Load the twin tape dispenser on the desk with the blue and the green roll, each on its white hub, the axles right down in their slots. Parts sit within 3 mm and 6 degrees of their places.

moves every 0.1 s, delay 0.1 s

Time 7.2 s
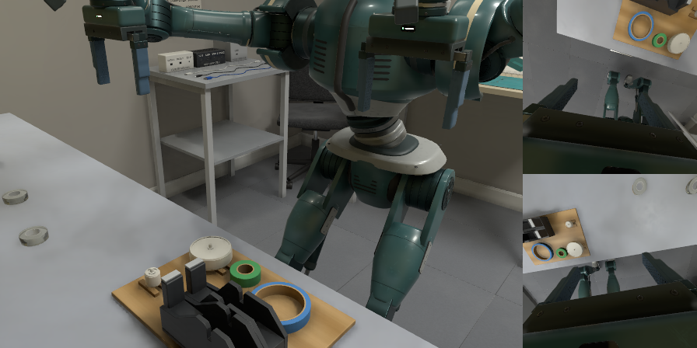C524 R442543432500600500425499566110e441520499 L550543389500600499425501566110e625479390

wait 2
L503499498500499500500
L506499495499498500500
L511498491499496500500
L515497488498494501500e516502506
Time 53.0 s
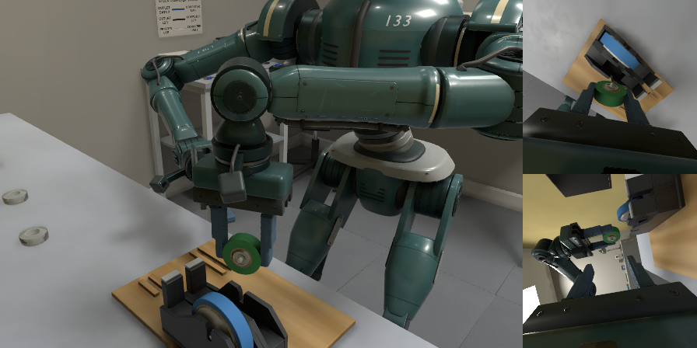C524 R489578396539500408500600500060e442554512 L496583362500600500407500536049e571530368

L494510495499525501500
L496507497500517501500
L498504498500509500500
hold
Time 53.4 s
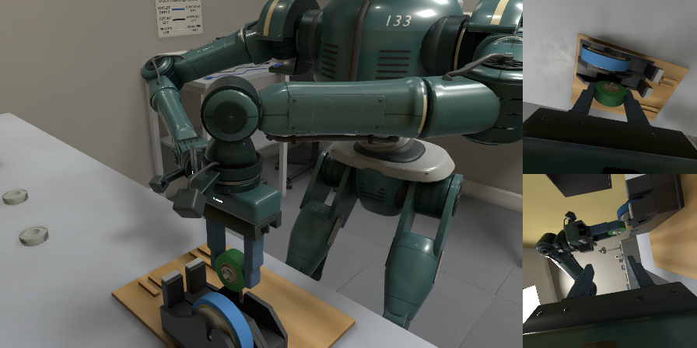C524 R489578396539500408500600500060e442554512 L493587360500600500425500566049e568532369

L500501500
hold
hold
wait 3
L500502500
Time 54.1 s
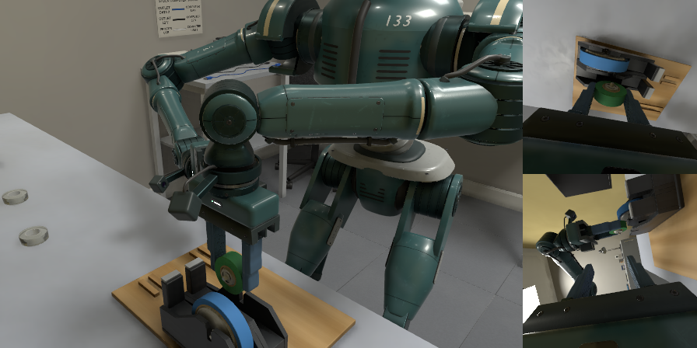C524 R489578396539500408500600500060e442554512 L493588360500600500427500568049e568532369

L500506500
L500510500
L500514501
L500518500
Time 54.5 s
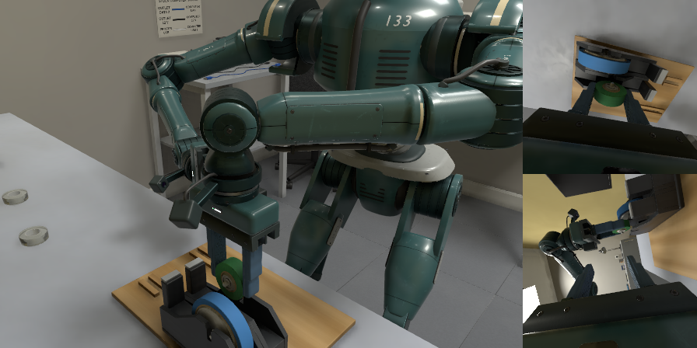C524 R489578396539500408500600500060e442554512 L493591360500600500427500568049e568533369

L500520500
L500520500
L500516500
L500512500
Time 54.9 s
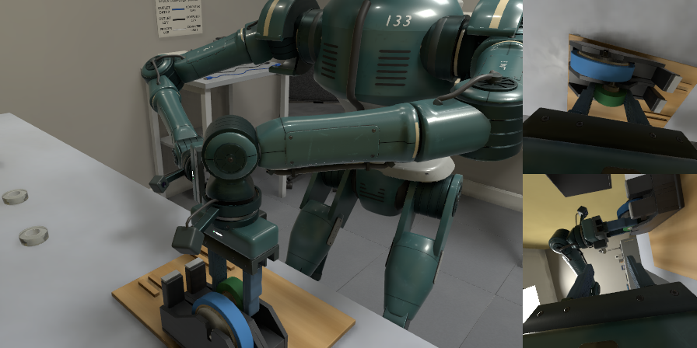C524 R489578396539500408500600500060e442554512 L493599360500600500427500568049e567537370

L500507500
L500503500
L500501500
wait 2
L500501500500501500515
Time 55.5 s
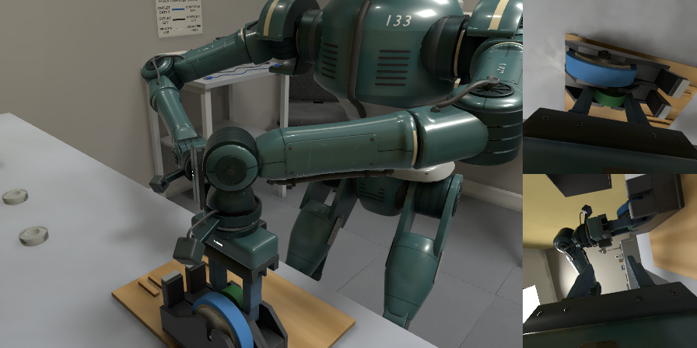C524 R489578396539500408500600500060e442554512 L493601360500600500427500568049e567539370

L500501500500501500511
hold
hold
L500498500
L500495500
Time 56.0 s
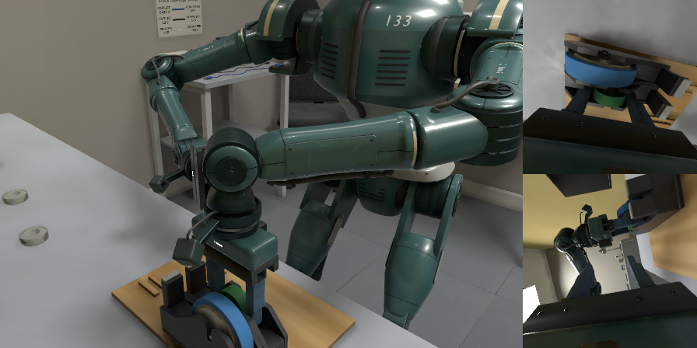C524 R489578396539500408500600500060e442554512 L493602360500600500428500569060e567539370

L500488500
L500478500
L500468500
L500461500
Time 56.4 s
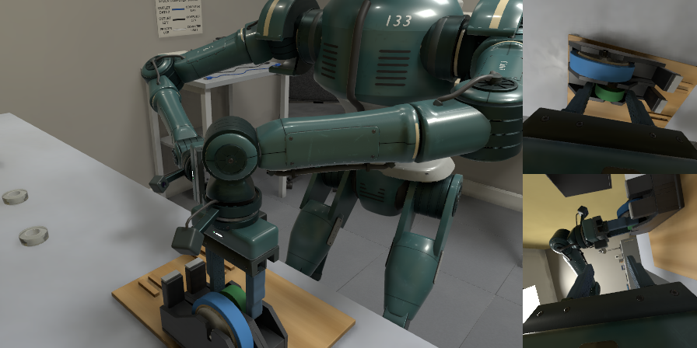C524 R489578396539500408500600500060e442554512 L493597360500600500428500569060e568536370

L500461500500500500540
L500464500500500500540
L500473500500500500540
L500484500500500500540
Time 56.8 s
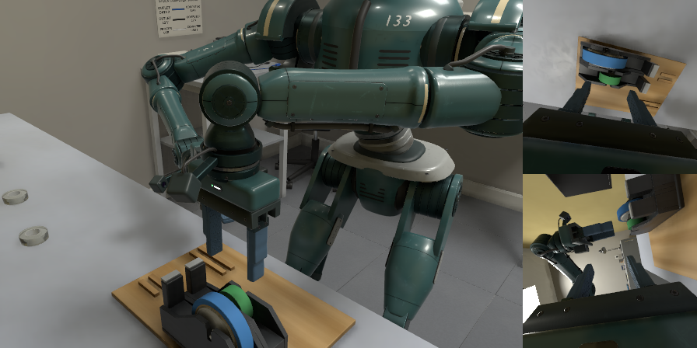C524 R489578396539500408500600500060e442554512 L493581360500600500428500569070e568529369

L500494500
L500498500
hold
hold
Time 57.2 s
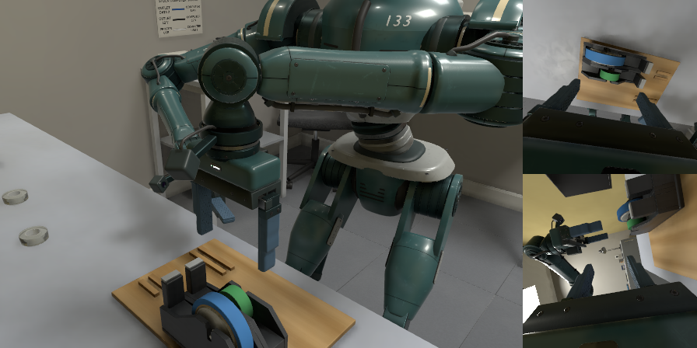C524 R489578396539500408500600500060e442554512 L493577360500600500428500569106e568527369

hold
hold
hold
hold
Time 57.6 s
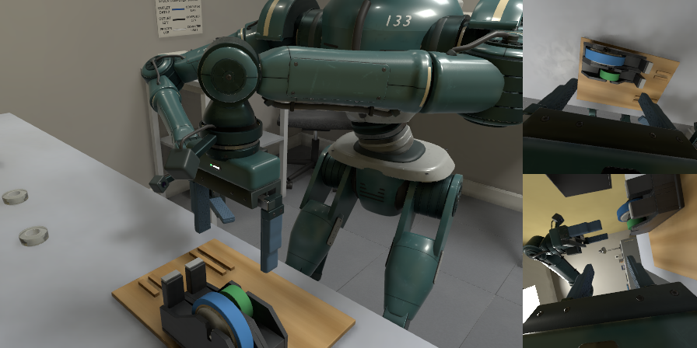C524 R489578396539500408500600500060e442554512 L493577360500600500428500569110e568527369

hold
hold
hold
hold
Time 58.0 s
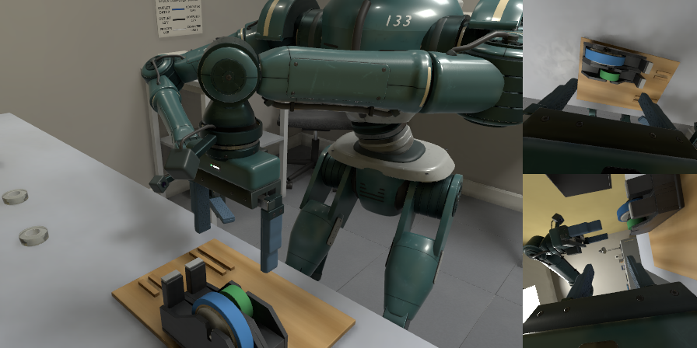C524 R489578396539500408500600500060e442554512 L493577360500600500428500569110e568527369

done
